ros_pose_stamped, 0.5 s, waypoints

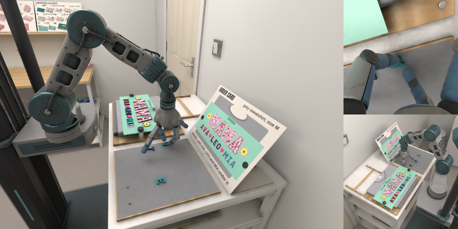R 473 -181 35, 0 0 -100, 49 -87 0, 17, tips 0 -18 157, 124 0 138, 0 18 157, -124 0 138. Base. Camera 307 -775 507, 26 83 -49, 96 -28 2
pose: {position: {x: 0.4730, y: -0.1814, z: 0.0354}, orientation: {x: -0.968, y: -0.253, z: 0.001, w: 0.002}}
gripper: {position: 0.0167}
thumb: {thumb_x: 0.0000, thumb_y: -0.0180, thumb_z: 0.1574}
index: {index_x: 0.1241, index_y: 0.0000, index_z: 0.1381}
middle: {middle_x: 0.0000, middle_y: 0.0177, middle_z: 0.1574}
ring: {ring_x: -0.1240, ring_y: 0.0000, ring_z: 0.1377}
base: {forward: 0.0000, left: 0.0000, turn_left: 0.000}

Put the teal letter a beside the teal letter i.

pose: {position: {x: 0.4731, y: -0.1814, z: 0.0303}, orientation: {x: -0.967, y: -0.253, z: 0.000, w: 0.001}}
gripper: {position: 0.0075}
thumb: {thumb_x: 0.0000, thumb_y: -0.0130, thumb_z: 0.1574}
index: {index_x: 0.1242, index_y: 0.0000, index_z: 0.1376}
middle: {middle_x: 0.0000, middle_y: 0.0127, middle_z: 0.1574}
ring: {ring_x: -0.1239, ring_y: 0.0000, ring_z: 0.1378}
base: {forward: -0.0001, left: 0.0001, turn_left: 0.000}
